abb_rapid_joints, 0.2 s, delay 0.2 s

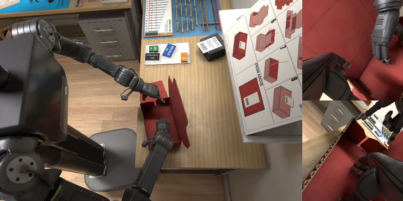R joints 37 32 -75 90 -112 42 143, 410 -31 815, 1 1 -100, 14 99 1, 62, tips 13 2 105, 18 76 105, 3 77 105, -10 77 102, -23 78 91. L joints 1 34 -39 122 6 -61 31, 405 102 893, 10 -4 -99, -92 37 -11, 61, tips 13 11 103, 13 -90 104, 5 -37 63, -9 -34 56, -18 -33 50. Torso joints 840. Base. Camera 409 -300 1723, -2 44 -90, 98 -16 -10
T_ROB_R: MoveAbsJ [37.4,32.5,-75.5,89.6,-111.9,41.8,143.0], vmax, fine, tool0;
T_ROB_R: g_MoveTo 61.7;
T_ROB_R: Set_thumb [12.8,2.2,105.1];
T_ROB_R: Set_index [18.0,76.3,105.0];
T_ROB_R: Set_middle [3.1,76.8,105.5];
T_ROB_R: Set_ring [-10.3,76.9,102.3];
T_ROB_R: Set_little [-23.2,78.1,90.6];
T_ROB_L: MoveAbsJ [1.4,34.0,-39.0,122.2,6.4,-60.6,30.7], vmax, fine, tool0;
T_ROB_L: g_MoveTo 61.2;
T_ROB_L: Set_thumb [13.1,10.8,102.8];
T_ROB_L: Set_index [13.2,-89.5,103.6];
T_ROB_L: Set_middle [4.8,-36.5,62.7];
T_ROB_L: Set_ring [-8.6,-33.8,55.9];
T_ROB_L: Set_little [-18.2,-33.1,50.0];
Set_torso [840.1];
Set_base [0.0,0.0,0.0];

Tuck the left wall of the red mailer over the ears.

T_ROB_R: MoveAbsJ [37.0,32.0,-75.8,88.0,-111.2,41.3,141.8], vmax, fine, tool0;
T_ROB_R: g_MoveTo 46.0;
T_ROB_R: Set_thumb [12.8,15.1,105.1];
T_ROB_R: Set_index [17.4,68.4,106.1];
T_ROB_R: Set_middle [3.2,73.2,105.3];
T_ROB_R: Set_ring [-10.3,77.2,101.7];
T_ROB_R: Set_little [-23.1,78.3,90.7];
T_ROB_L: MoveAbsJ [8.2,49.6,-42.9,119.4,32.5,-44.5,12.3], vmax, fine, tool0;
T_ROB_L: g_MoveTo 61.7;
T_ROB_L: Set_thumb [13.1,10.9,102.8];
T_ROB_L: Set_index [13.2,-89.7,104.0];
T_ROB_L: Set_middle [4.8,-36.2,62.8];
T_ROB_L: Set_ring [-8.7,-33.9,55.8];
T_ROB_L: Set_little [-18.0,-33.1,49.8];
Set_torso [839.3];
